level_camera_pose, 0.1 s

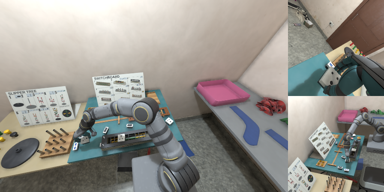R -367 606 245, 0 100 1, -94 0 -35, 41, tips 13 13 105, 17 66 105, 3 66 105. Base. Head -10 44. Camera 694, 0 69 72, 100 0 0
R408651311500600501406500465041t500500500i500500500m500500500 B500500500 E500500

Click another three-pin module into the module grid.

R419642313500600500417500444026t503535488i500476494m501486496
